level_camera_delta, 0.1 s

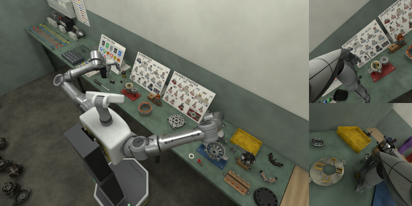R 516 1239 697, -2 100 -4, 85 0 -53, 5, tips 17 35 122, 18 64 124, 7 48 70, -11 46 62. L -334 949 1159, 0 100 0, -69 0 -73, 104, tips 9 10 133, 25 -112 135, 6 -113 135, -11 -113 131. Base. Camera 1254, 1 76 66, 100 -2 0

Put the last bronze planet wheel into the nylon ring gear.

R500494500500500500495t500505498i500495498m500500500r500500500 L500500500
